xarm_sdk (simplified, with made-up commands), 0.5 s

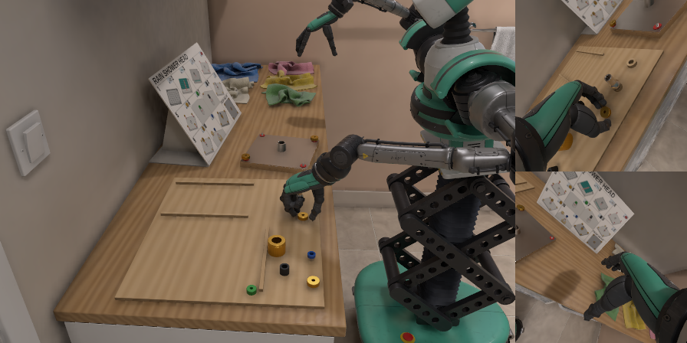R 400 -328 239, 0 0 -100, 100 0 0, 96, tips 15 -12 123, 21 106 124, 4 106 125, -13 107 122, -28 104 102. L 437 320 29, -1 0 -100, -88 48 0, 30, tips 15 -24 124, 23 -69 126, 6 -69 125, -10 -40 66, -21 -39 60. Base. Camera 446 1185 625, 10 -87 -49, -100 -10 -3
right.set_servo_cartesian([399.6, -327.7, 238.7, -179.8, -0.1, 90.0])
right.set_gripper_position(850)
right.move_thumb(15.0, -12.0, 123.1)
right.move_index(21.1, 105.7, 124.2)
right.move_middle(4.0, 106.3, 125.3)
right.move_ring(-12.5, 106.7, 121.6)
right.move_little(-28.1, 104.4, 102.2)
left.set_servo_cartesian([436.7, 320.0, 28.7, 179.8, -0.4, -118.7])
left.set_gripper_position(264)
left.move_thumb(15.4, -24.3, 124.2)
left.move_index(23.4, -69.1, 125.8)
left.move_middle(6.0, -69.2, 125.4)
left.move_ring(-10.1, -40.4, 66.2)
left.move_little(-21.1, -38.7, 59.7)
base.move(0.0, 0.0, 0.0)

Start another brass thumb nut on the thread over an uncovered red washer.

right.set_servo_cartesian([399.6, -327.7, 238.7, -179.8, -0.2, 90.0])
left.set_servo_cartesian([436.9, 319.7, 22.8, 179.8, -0.4, -118.8])
left.set_gripper_position(187)
left.move_thumb(15.4, -28.3, 124.2)
left.move_index(23.4, -62.9, 125.8)
left.move_middle(6.0, -64.2, 125.4)
left.move_ring(-10.1, -40.6, 65.8)
left.move_little(-20.8, -38.6, 59.7)
